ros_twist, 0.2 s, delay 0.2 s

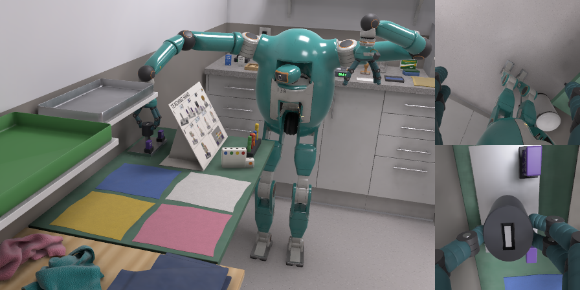R 488 -593 107, 0 -1 -100, 2 100 -1, 42, tips 0 -30 145, 12 30 146, -12 28 146. L 340 296 353, 0 0 -100, 50 -87 0, 126, tips 0 75 145, 12 -74 147, -12 -74 147. Base. Camera 2300 161 776, -91 -22 -36, -24 97 3

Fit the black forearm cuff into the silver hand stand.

right_twist: {linear: {x: -0.002, y: 0.000, z: -0.027}, angular: {x: 0.00, y: 0.00, z: 0.00}}
right_gripper: {position: 0.027}
right_thumb: {thumb_x: 0.000, thumb_y: 0.000, thumb_z: 0.000}
right_index: {index_x: 0.000, index_y: 0.000, index_z: 0.000}
right_middle: {middle_x: 0.000, middle_y: 0.000, middle_z: 0.000}
left_twist: {linear: {x: 0.000, y: 0.000, z: 0.000}, angular: {x: 0.00, y: 0.00, z: 0.00}}
left_gripper: {position: 0.126}
left_thumb: {thumb_x: 0.000, thumb_y: 0.000, thumb_z: 0.000}
left_index: {index_x: 0.000, index_y: 0.000, index_z: 0.000}
left_middle: {middle_x: 0.000, middle_y: 0.000, middle_z: 0.000}
cmd_vel: {linear: {x: 0.000, y: 0.000}, angular: {z: 0.00}}
